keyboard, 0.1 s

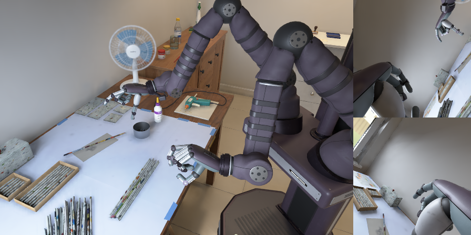R -235 564 897, -60 77 -22, -76 -64 -15, 82, tips 15 -25 137, 15 109 141, 6 35 80, -8 32 71, -22 32 63. L -7 558 539, -81 57 -9, 55 71 -44, 16, tips 15 -19 122, 16 -64 122, 7 -35 79, -9 -32 70, -22 -32 62. Camera 739, 1 56 83, 100 -1 0

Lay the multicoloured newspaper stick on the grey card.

R> d3 r3 e1 j1 x1
